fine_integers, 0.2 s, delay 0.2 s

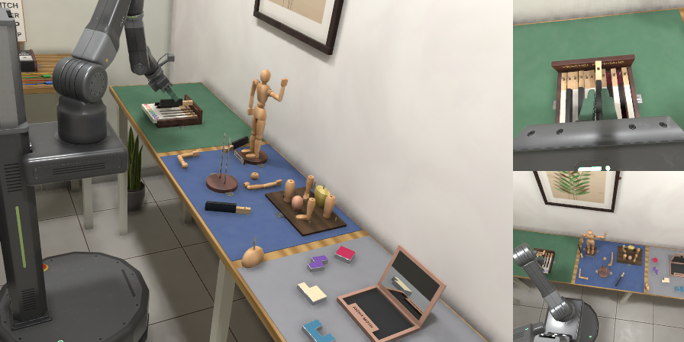R 470 271 91, 64 -2 -77, -2 -100 0, 9. Base. Camera -211 -1418 799, 49 73 -48, 86 -49 13
46988,27070,9094,29451,-297,10632,949,0,0,0

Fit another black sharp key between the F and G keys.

47107,27140,8808,29441,-334,10656,0,5,-14,-1
